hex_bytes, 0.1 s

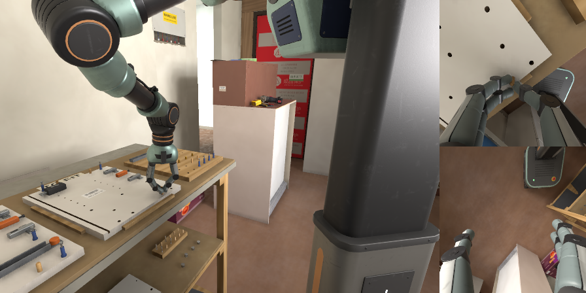R 602 113 922, 0 100 0, -99 0 -16, 126, tips 0 -75 146, 12 74 147, -12 74 147. L -179 335 674, -9 99 6, 95 7 30, 0, tips 0 8 146, 12 -9 147, -12 -5 145. Base. Camera 393, 0 29 96, 100 0 0

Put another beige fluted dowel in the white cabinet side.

800800800800800800000800800800800800800800800800800800800800800800FF38008278008007E48018007E8801800800800
